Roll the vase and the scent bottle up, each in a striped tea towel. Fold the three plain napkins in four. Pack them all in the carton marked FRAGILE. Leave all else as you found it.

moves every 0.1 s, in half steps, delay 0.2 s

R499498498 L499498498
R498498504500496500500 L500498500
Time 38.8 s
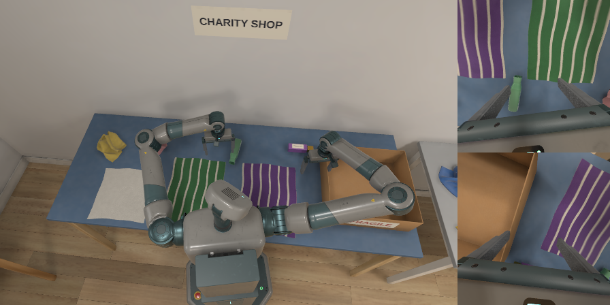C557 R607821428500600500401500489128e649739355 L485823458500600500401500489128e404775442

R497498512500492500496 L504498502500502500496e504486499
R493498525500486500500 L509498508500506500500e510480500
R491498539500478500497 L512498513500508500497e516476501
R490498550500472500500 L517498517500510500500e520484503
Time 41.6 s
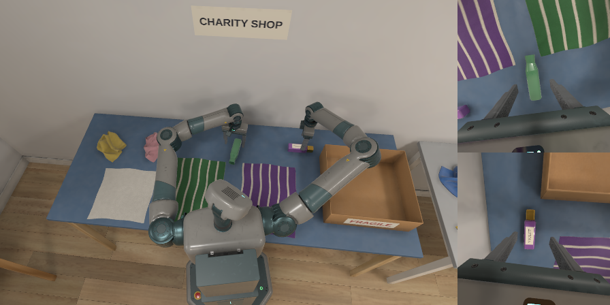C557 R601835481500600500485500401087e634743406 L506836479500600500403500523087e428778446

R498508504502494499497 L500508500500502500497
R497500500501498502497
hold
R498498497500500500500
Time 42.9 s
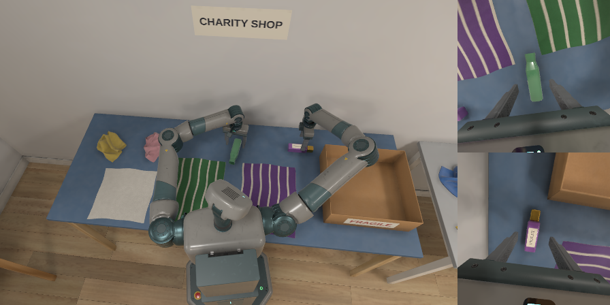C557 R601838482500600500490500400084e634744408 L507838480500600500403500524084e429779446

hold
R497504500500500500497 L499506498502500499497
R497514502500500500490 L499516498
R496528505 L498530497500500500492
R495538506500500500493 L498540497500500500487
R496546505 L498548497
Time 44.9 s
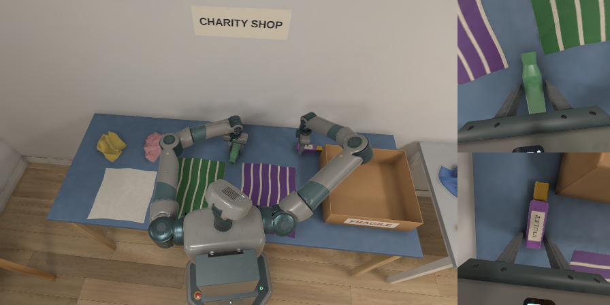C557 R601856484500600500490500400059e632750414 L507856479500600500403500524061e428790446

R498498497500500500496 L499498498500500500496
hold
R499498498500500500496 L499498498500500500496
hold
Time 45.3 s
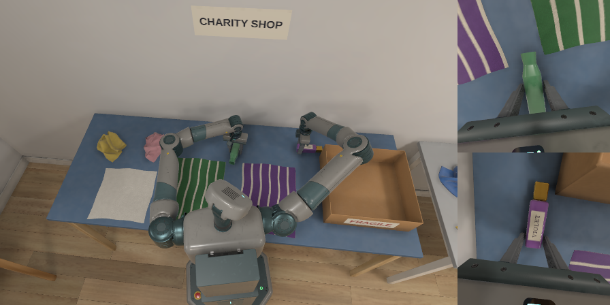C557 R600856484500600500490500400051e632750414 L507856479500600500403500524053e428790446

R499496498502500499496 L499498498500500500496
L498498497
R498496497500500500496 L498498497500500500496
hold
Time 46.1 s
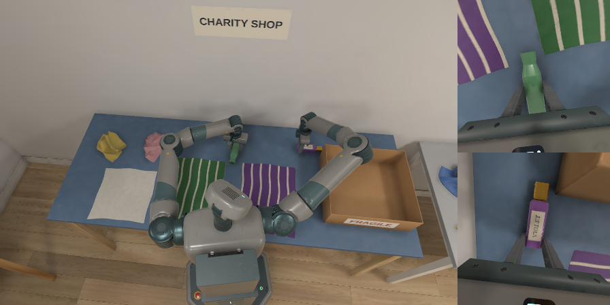C557 R600856484500600500491500400040e632750414 L507856479500600500403500523045e428790446

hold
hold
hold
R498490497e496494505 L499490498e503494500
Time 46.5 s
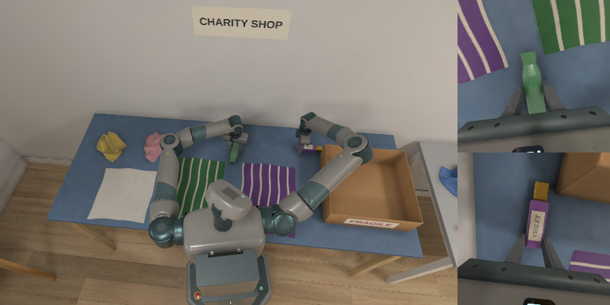C557 R600856484500600500491500400040e632750414 L507856479500600500403500523045e428790446

R498478497e496482505 L499478498e503482500
R499460498e496468505 L498462497e503466500
R499446496e498456504 L498448497e504454499
R498434497e497448502 L498438497e506446501
R498438497e496450505 L498440497e506448501
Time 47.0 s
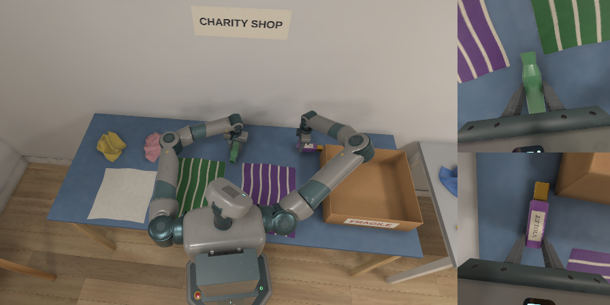C557 R601851484500600500491500400040e632745414 L507851480500600500403500523045e428785446

R499442498e495450506 L498442497e506450501
R500446497e495452506 L498446497e506454501
R499450498e495454506 L499450498e506456501
R498450497e496456508 L498452497e506456501
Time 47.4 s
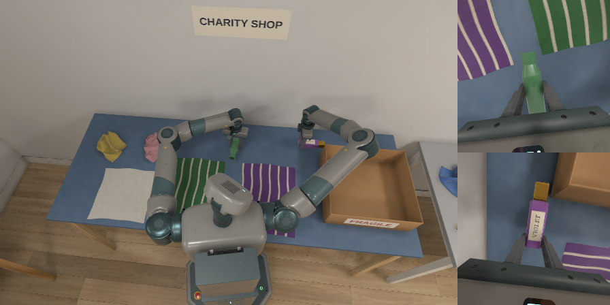C557 R601840484500600500491500400040e632736413 L507841479500600500403500523045e428775446

R498448497e496454508 L498448497e506454501
R498448497e496452508 L498448497e506452501
R499446496e495450506 L498446497e506452501
R500448497e495454506 L498450497e507454500
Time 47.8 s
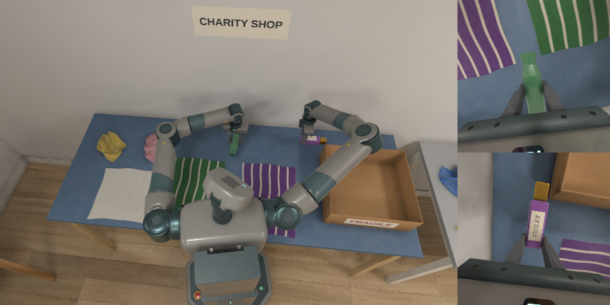C557 R600832484500600500491500400040e633727413 L507832479500600500403500523045e428766446

R499450498e495456506 L499452498e507456500
R499454498e494458509 L499456498e507460500
R498464497e494462512 L500466497e507464500
R498478497e496476511 L498480497e506480501
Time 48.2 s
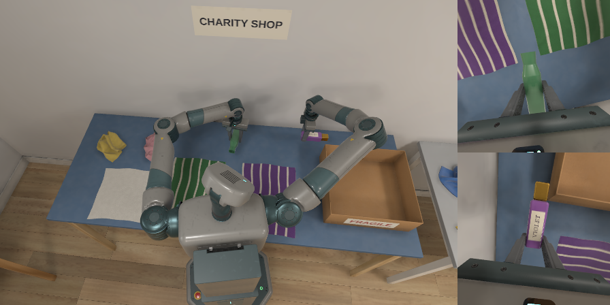C557 R601824484500600500491500400040e632721413 L507824480500600500403500523045e428760446

hold
L498496497
R499494498
hold
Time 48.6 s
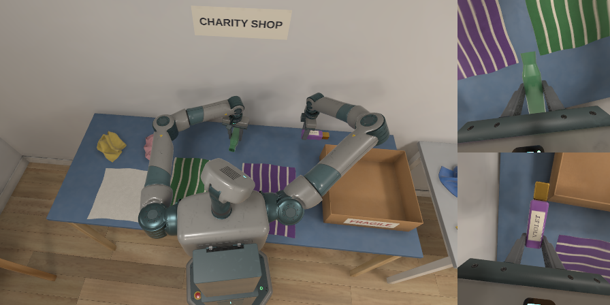C557 R600822484500600500491500400040e632715414 L507822479500600500403500523045e428755446

hold
hold
B493501495
B480504487
B466507478
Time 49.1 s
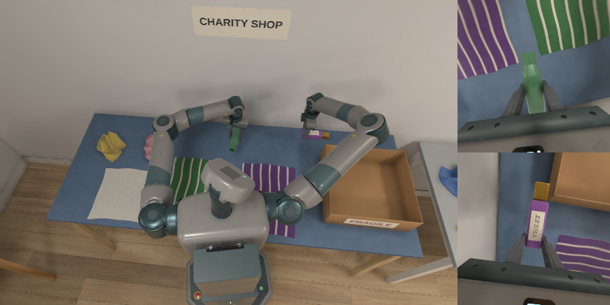C557 R601822483500600500490500400040e633715412 L508822479500600500403501524045e428755446

B455509470
B447510464
B444511461
B445511462
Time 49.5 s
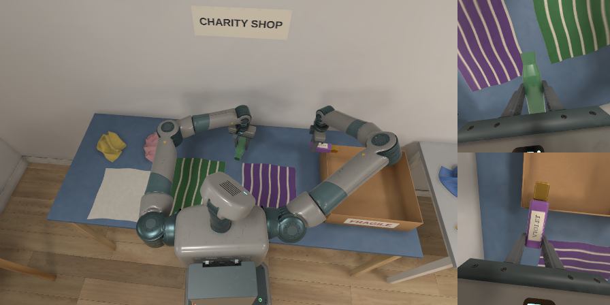C557 R612821454500600500482500402040e638715380 L519821457500600500405500532045e436755432

L496502505500500500500 B451510467
B461508473
B473506481
B487503491
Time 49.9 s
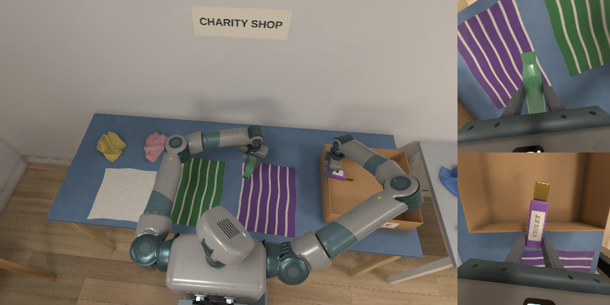C557 R622821419500600501471501404040e640715345 L529821432500600501409500541045e445755416

hold
hold
hold
hold
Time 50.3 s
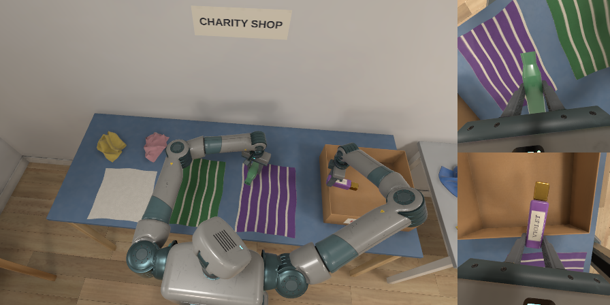C557 R623822415500600500470500405040e639716340 L531822430500600500410500543045e447755413

hold
hold
hold
hold
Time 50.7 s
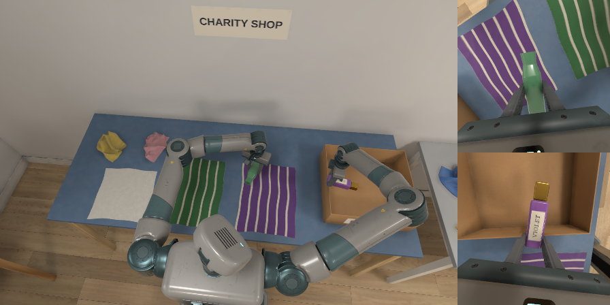C557 R623821414500600500470500405040e640715339 L531821429500600501410500543045e446755413

hold
hold
hold
L489496496500494500500
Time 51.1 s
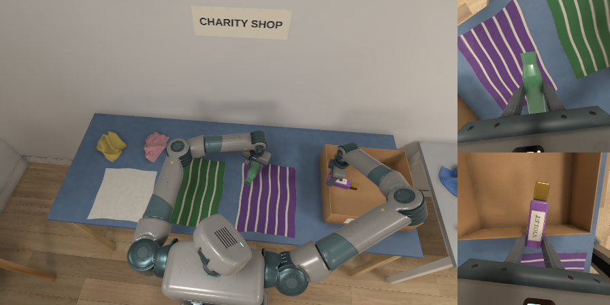C557 R623821415500600500470500405040e640715339 L531822430500600500410500543045e446755413

L480498497500488500500
L468498497500480500500
L458498496500474500500
L449498495500470500500
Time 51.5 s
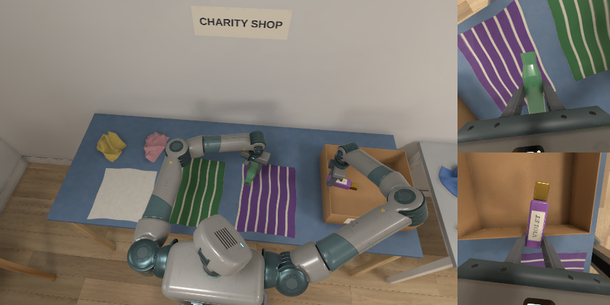C557 R623821415500600500470500405040e640715339 L528822429500600500407500537045e444755414

L445498496500466500500
L442500496500464500500
L442500496500464500500
L444502494500464500500
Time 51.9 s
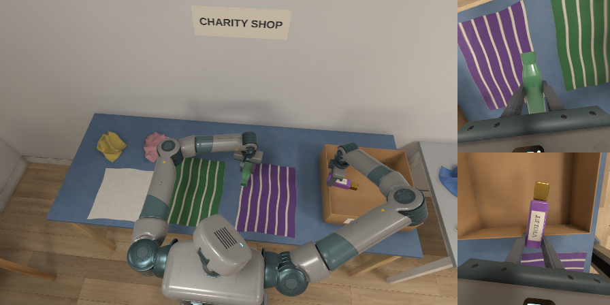C557 R623821415500600500470500405040e640715339 L519822429500600501401500517045e434756414

L445502496498464501500
L442502496497464500500
L442502496499464498500
L442504496500464500500
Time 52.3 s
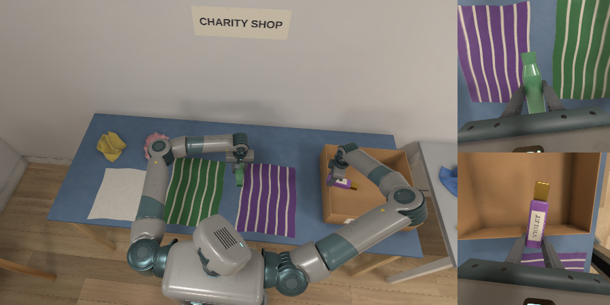C557 R623821415500600500470500405040e640715339 L509823429500600500400500494045e425757414

L444504494500464500500
L444506494498464501500
L444506494500464500500
L445506496500464500500
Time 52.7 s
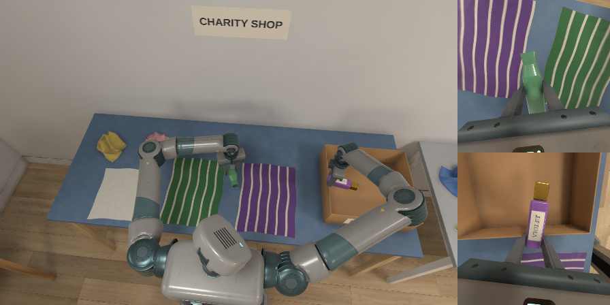C557 R623821415500600500470500405040e640715339 L499824428500600500404500471045e414758413

L445504496500464500500
L445504496500464500500
L445506496500464500500
L444510494500464500500
